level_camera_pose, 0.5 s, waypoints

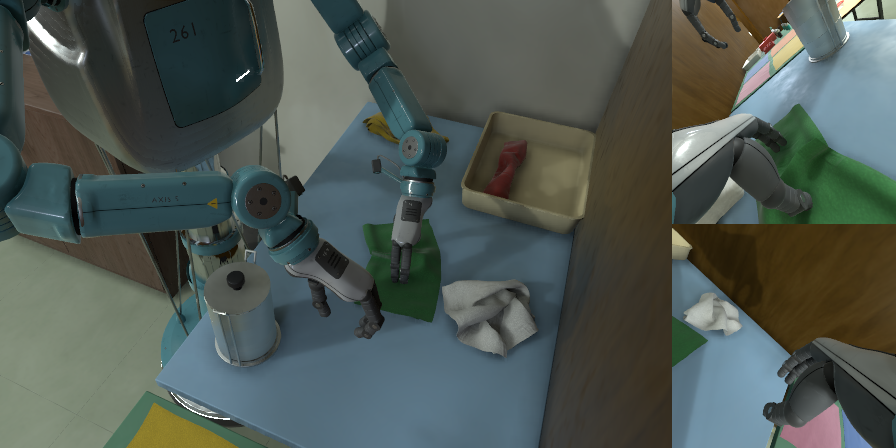R 10 590 424, 0 100 0, 91 0 -42, 41, tips 15 19 124, 21 75 125, 4 75 125. L 126 764 684, 0 100 -1, 18 1 98, 75, tips 15 -2 124, 21 -92 125, 4 -92 125. Base. Camera 1582, 0 70 72, 100 0 0
R502647356500600500591500458041t500500500i500500500m500500500 L531691421500600499518501598075t500500500i500500500m500500500 B500500500

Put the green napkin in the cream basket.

R503647356500600500591500458041t500501500i500499500m500499500 L532693421500600499518501598071t500499500i500502500m500502500
